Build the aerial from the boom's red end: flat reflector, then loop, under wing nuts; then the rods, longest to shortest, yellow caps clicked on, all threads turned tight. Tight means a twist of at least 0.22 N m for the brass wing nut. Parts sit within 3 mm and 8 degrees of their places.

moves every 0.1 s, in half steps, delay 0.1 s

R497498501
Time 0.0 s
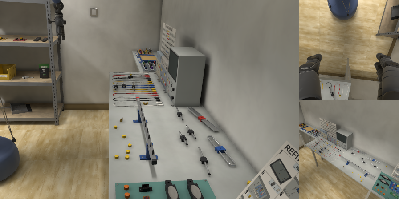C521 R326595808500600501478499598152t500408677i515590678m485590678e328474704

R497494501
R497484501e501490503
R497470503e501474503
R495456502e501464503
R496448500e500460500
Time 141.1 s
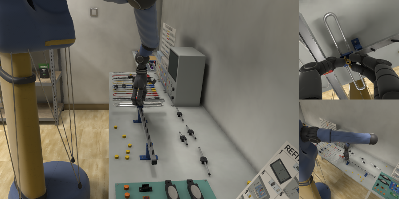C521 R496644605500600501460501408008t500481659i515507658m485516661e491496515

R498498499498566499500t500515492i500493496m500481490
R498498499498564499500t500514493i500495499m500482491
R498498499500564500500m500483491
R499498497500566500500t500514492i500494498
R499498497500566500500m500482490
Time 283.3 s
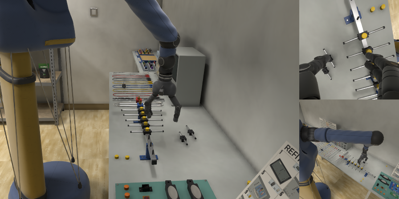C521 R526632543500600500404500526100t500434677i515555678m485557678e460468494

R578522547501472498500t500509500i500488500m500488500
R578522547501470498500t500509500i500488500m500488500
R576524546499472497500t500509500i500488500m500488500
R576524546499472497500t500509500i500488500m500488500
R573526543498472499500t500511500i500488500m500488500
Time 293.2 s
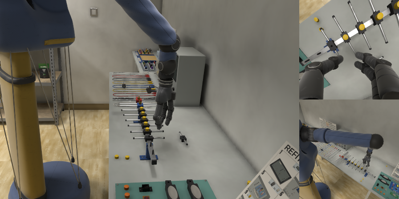C521 R525632526500600500552500586032t500472676i515527678m485527678e452469489

R595524578498580499500e587564542
R589530573498580499500
R574550563498572499500
R557564550498560499500
R532562528499538497500
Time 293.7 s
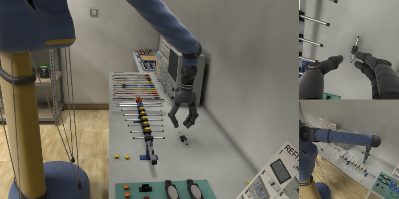C521 R550644545499600500595501530032t500472676i515527678m485527678e475486501

R510546508499516497500
R497522497
R494502498501500498500
hold
R497496501501500498500
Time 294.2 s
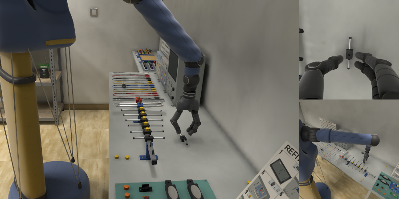C521 R553652547499600500598501518032t500472676i515527678m485527678e483491507

hold
R497498501
R496506505500498500500
R494516508
R495526507
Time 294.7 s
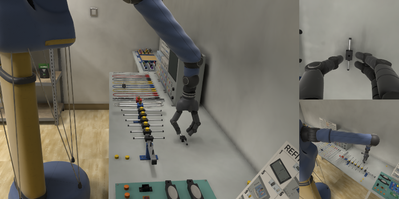C521 R553654548500600501598500519032t500472676i515527678m485527678e483491508

R497534501
R498528499
R498516499
R496504500
R496498500
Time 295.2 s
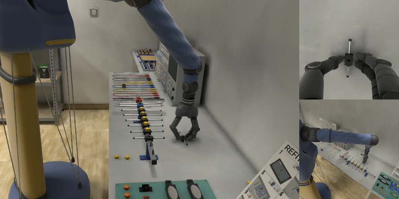C521 R553661549499600500598500519032t500472676i515527678m485527678e487494511

hold
hold
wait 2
R496496498
hold
hold
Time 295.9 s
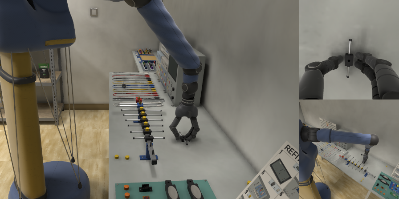C521 R553661549500600500598500519032t500472676i515527678m485527678e487494511

hold
R496496498t500504500i500496500m500495500
hold
Rt500504500i500496500
R498498499t500504500i500496500m500495500
Rt500504500i500496500
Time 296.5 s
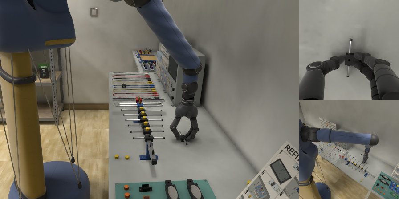C521 R553661548500600500598500519024t500475676i515523678m485523678e487494511

R497494501500498500500t500501500i500496500m500495500
R497482501500496500500t500504499i500497499m500497499
R496466500500490500500t500514495i500491496m500490496
R492442494501472498500t500523490i500484493m500484493
R483422484501452498500t500524489i500483493m500482493
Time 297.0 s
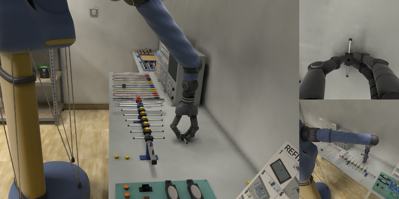C521 R553658548500600500597500523019t500478676i515520678m485520678e485493510

R464416461500440500500t500524489i500482493e445466456
R446422441499432502500t500523490m500481493e432462450
R434442425502430501500e428458453
R427464416502430501500e434454462
R423476410499430502500e436454467
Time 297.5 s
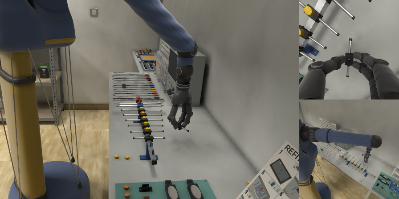C521 R542639536501600500569499572017t500479676i515520677m485519678e467481496

R423480410499430502500
R423480410502430501500
R420482411502432501500
R424484412500442500500e455456488
R432490422500454500500e466468493
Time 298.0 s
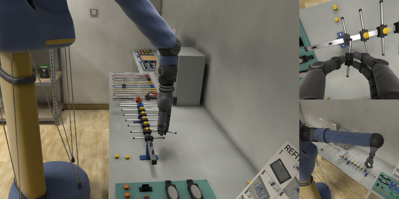C521 R521634510500600500510500600017t500479676i515520677m485519678e449465489

R454506449500474500500e486490497
R476516473500490500500
R492512492
hold
hold
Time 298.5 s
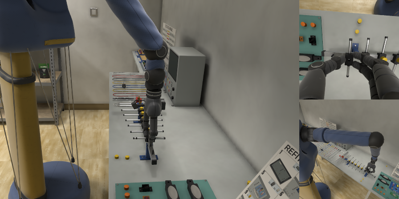C521 R510636497500600501487499599017t500479676i515520677m485519678e443461487

hold
hold
hold
hold
hold
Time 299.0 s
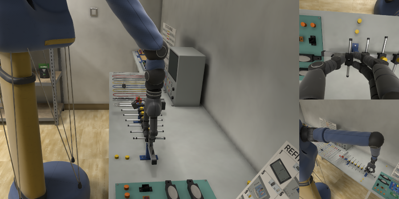C521 R510636498500600500487500599017t500479676i515520677m485519678e443461487

hold
R500500504500498500500
R502504505
R503506503500498500500
R503506503
R501506503
